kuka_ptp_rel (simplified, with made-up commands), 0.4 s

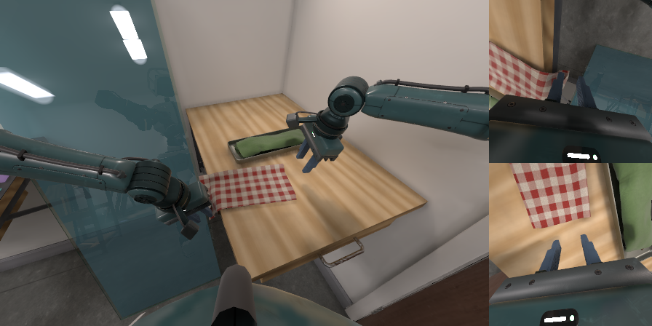R joints 98 48 -100 101 92 -72 -45, 505 -184 896, 18 16 -97, 97 14 21, 39. L joints 104 40 -125 125 66 -46 -69, 401 98 809, 26 -27 -93, -25 91 -34, 25. Torso joints 315. Base. Head -2 42. Camera 113 -3 1250, 74 -3 -67, -4 -100 0

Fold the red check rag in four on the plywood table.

L: PTP_REL {A1 -3.30, A2 -1.89, A3 -0.24, A4 -2.87, A5 -2.85, A6 1.18, A7 1.05}
